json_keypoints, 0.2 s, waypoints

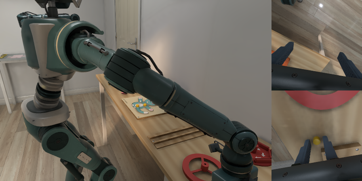R 175 -765 10, -4 -16 -99, 97 -26 0, 30. L 309 460 267, 0 0 -100, 0 100 0, 110. Base. Camera -223 -841 469, 60 71 -37, 77 -64 1
{"right": {"points": [179.6, -745.9, 128.4, 150.6, -758.2, 9.9, 199.3, -771.2, 10.1]}, "left": {"points": [308.7, 460.1, 387.1, 308.7, 525.1, 267.1, 308.7, 395.1, 267.1]}, "base": [0.0, 0.0, 0.000]}

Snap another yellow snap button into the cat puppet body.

{"right": {"points": [180.5, -745.3, 127.3, 150.7, -758.2, 9.0, 199.4, -771.1, 8.9]}, "left": {"points": [308.6, 460.1, 387.1, 308.6, 525.1, 267.1, 308.6, 395.1, 267.1]}, "base": [-0.2, -0.1, 0.000]}
